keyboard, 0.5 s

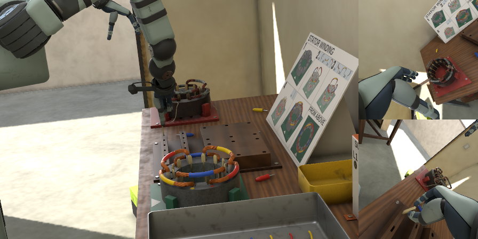R -98 489 1515, -2 100 -1, -6 1 100, 8, tips 12 25 105, 13 54 105, 5 37 62, -8 34 55. L -208 277 1792, 1 100 0, -93 1 -37, 81, tips 13 10 103, 18 -89 104, 3 -89 105, -11 -90 102. Base. Camera 574, -3 31 95, 99 10 0

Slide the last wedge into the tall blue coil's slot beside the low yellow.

R> f1 s1 x6 thumb 0 6 0 index 1 -3 0
